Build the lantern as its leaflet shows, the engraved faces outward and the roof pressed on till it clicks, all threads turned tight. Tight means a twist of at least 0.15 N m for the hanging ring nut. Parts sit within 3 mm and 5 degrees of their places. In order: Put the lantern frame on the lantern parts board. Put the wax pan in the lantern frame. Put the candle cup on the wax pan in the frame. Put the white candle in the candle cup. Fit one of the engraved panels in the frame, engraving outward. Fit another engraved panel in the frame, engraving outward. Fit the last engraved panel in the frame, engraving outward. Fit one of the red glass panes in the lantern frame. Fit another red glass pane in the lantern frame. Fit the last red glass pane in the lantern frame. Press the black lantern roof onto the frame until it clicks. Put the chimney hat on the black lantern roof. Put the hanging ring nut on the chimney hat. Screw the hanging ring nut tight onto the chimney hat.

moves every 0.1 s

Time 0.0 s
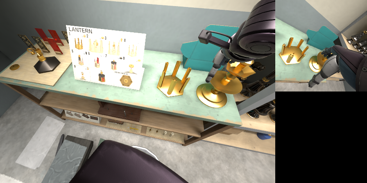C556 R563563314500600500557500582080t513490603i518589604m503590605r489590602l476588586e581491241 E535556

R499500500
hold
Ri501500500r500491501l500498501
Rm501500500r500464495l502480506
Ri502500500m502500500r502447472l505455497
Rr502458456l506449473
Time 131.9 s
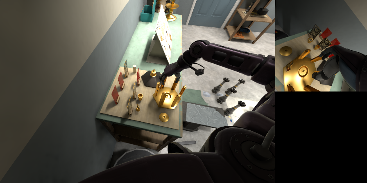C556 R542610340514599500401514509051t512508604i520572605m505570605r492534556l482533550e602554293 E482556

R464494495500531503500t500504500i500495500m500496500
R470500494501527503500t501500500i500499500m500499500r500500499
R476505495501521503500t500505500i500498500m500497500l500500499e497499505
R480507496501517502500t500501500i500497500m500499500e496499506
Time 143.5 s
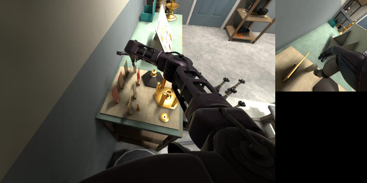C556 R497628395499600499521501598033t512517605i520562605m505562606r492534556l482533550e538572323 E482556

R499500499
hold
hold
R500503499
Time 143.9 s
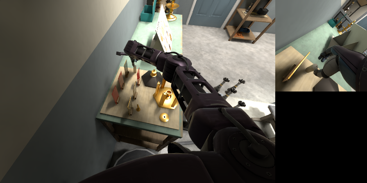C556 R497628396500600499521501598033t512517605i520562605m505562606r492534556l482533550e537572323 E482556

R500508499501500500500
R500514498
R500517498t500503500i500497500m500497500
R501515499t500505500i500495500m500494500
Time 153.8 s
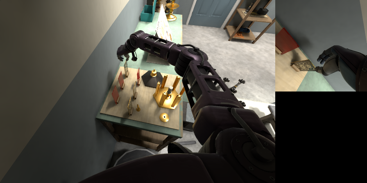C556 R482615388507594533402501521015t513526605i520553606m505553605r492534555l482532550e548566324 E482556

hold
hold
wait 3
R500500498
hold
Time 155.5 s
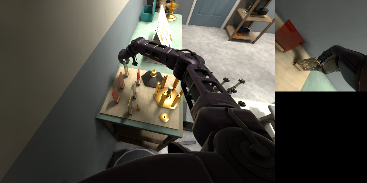C556 R482622388507594534402499521005t513530605i520548606m505549605r492534555l482532550e547570323 E482556

R500506498t500505500i500493500m500495500
Rt500505500m500495500
Rt500505500m500495500
R499499499t502515493i497491496m499494496r500500499l500500499
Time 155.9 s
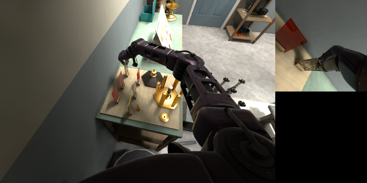C556 R483623388507594534402499521000t513533606i521544606m505544606r492534555l482532550e547571323 E482556

Rt504529484i495485493m499489492r500500497l501500498
Rt506538474i494480489m498484488
Rr500500498l501501498
Rm498484490r500500498l501500498
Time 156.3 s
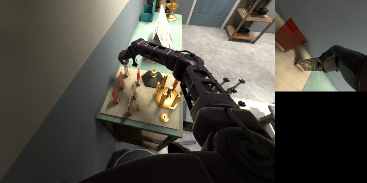C556 R482623388507594534402499521000t513535604i521544606m506544604r492534552l483533547e547571323 E482556

Rt506536476i493479489r500500498l500500498
R500498498r500500498l500500498
hold
Rr500500498l500501498
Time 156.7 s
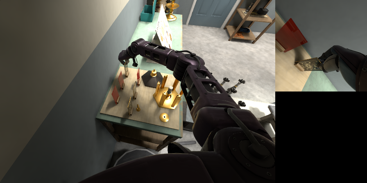C556 R483623388507594534402499521000t513535604i520544606m505544604r492534549l482534544e548571323 E482556

hold
hold
R499490499r500501499l500501499
R499482498e503486504
R501471497e507483504
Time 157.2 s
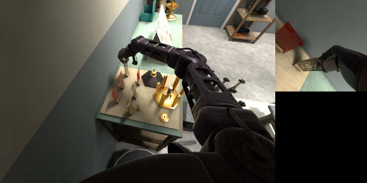C556 R483619388507594534402500521000t513535604i520544606m505544604r492535548l482535543e548568323 E482556

R503465496r499501499e511483502
R507456494500502500500e516478502
R511450491500504499500
R516449488499507499500
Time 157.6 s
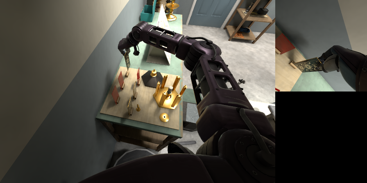C556 R486601386509594534403500525000t512535604i520544606m505544605r491535548l482535543e555559324 E482556

R521450486499511499500
R527456483499517499500
R532463481498522499500
R532473480499520500500
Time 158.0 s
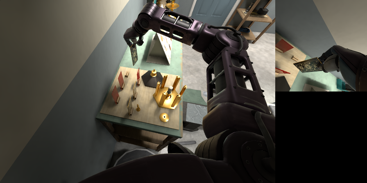C556 R498584379517594529412501547000t512535604i520544606m505544605r491535548l482535543e566550321 E482556

R527481481501515500500
R519487485501509500500
R512490490
R506494494500502500500
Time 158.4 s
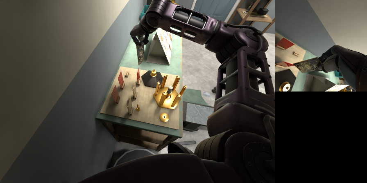C556 R506580374519594528418500557000t512535604i520544606m505544605r491535548l482535543e574548318 E482556

hold
R500499498500500500500
hold
hold
B497503495
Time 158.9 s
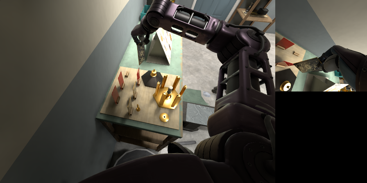C556 R506579374519594528418500557000t512535604i520544606m505544605r491535548l482535543e575548317 E482556

Ri493478488r500501499 B488512482
B478522466
B473528458
B476525462
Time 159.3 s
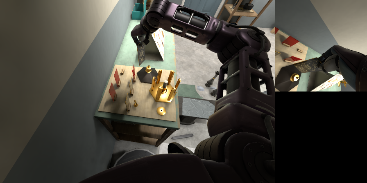C556 R506579373519594528418500557000t512535604i521543606m505544605r491536547l482535543e575547317 E482556

B484516475
B491508486
R501504507 B488509482
B479517469
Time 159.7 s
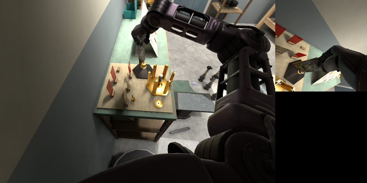C556 R506580374519594528418500557000t512535604i521543606m505544605r491536547l482535543e575547316 E482556

B471523459
B472523460
B480516472
hold
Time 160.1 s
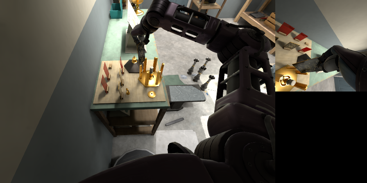C555 R506578374519594529418499557000t512535604i521543606m505544605r491536547l482535543e575548321 E482556

hold
hold
hold
hold
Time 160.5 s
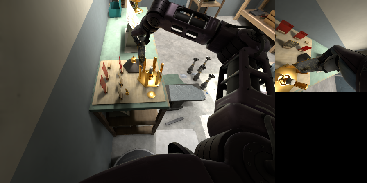C556 R506580374519594528418500557000t512535604i521543606m505544605r491536547l482535543e575548316 E482556

hold
hold
hold
hold
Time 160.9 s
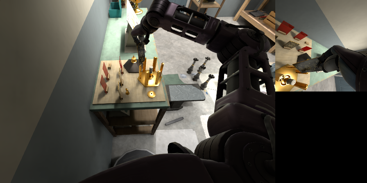C556 R506579374519594528418500557000t512535604i521543606m505544605r491536547l482535543e575548317 E482556

hold
hold
R506501500500497500500
R514504502500495500500
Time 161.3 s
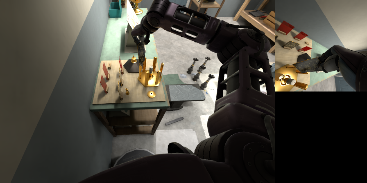C556 R507580374519594528417500556000t512535604i521543606m505544605r491536547l482535543e576548317 E482556

R525506502501493499500
R533506502500492499500
R540507500500491499500i493478487
R544508499500491499500
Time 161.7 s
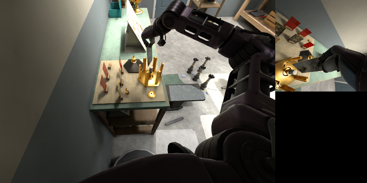C556 R519583375517594530412501547000t512535604i520543606m505544605r491536547l482535543e584550311 E482556

R540508498500492500500
R534507497500494500500
R524506497500497501500
R515505497
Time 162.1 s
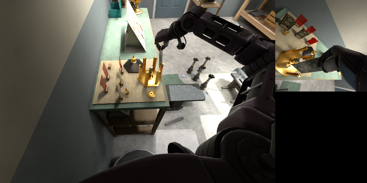C556 R533586375514594532408500539000t512535604i520543606m505544605r491536547l482535543e593551304 E482556

R507502498
hold
hold
hold
hold
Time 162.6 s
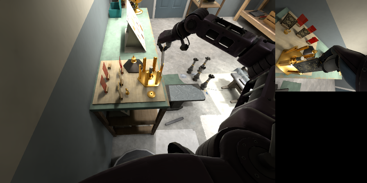C556 R536587375513594532408500539000t512535604i520543606m505544605r491536547l482535543e594552303 E482556

hold
R499500499500499500500
hold
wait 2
R498499499
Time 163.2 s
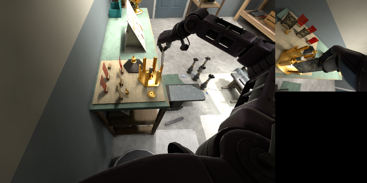C556 R535587375513594532408500538000t512535604i520543606m505544605r491536547l482535543e594552303 E482556

R498499499500501500500
R499500499500502500500
R499500499500502500500
R499500500500502500500
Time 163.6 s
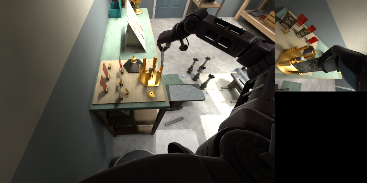C556 R535588375513594531408500540000t512535604i520543606m505544605r491536547l482535543e594552303 E482556

R498500500500502500500
R498500499500502500500
R498500499500502500500
R499500499500502500500
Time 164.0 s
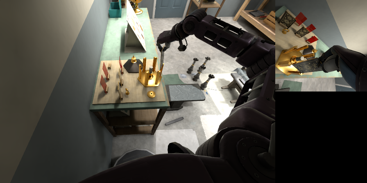C556 R535588375514594531409500543000t512535604i520543606m505544605r491536547l482535543e593552303 E482556

R499501499500502500500
R499502499
R499504499500501500500
R499504499
